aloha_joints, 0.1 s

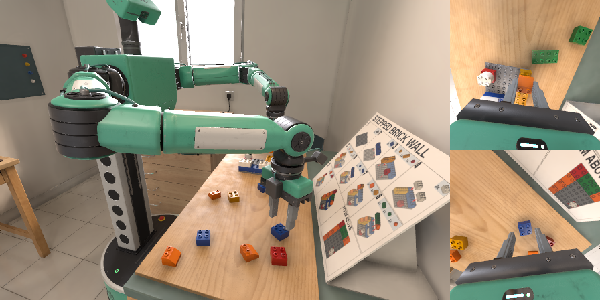R joints 85 46 -92 77 -92 83 -19, 693 -358 61, 0 0 -100, 76 -65 0, 44. L joints 94 21 -103 86 95 -78 -28, 631 49 83, 0 -1 -100, 100 -4 0, 31. Torso joints 630. Base. Camera 690 -795 406, -28 89 -37, 96 30 -1
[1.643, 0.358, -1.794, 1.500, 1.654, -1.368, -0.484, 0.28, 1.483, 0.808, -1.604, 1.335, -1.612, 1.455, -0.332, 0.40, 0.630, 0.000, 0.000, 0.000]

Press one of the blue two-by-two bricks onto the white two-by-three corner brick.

[1.638, 0.358, -1.797, 1.500, 1.647, -1.362, -0.486, 0.00, 1.482, 0.808, -1.604, 1.334, -1.612, 1.454, -0.333, 0.40, 0.631, 0.000, 0.000, 0.000]
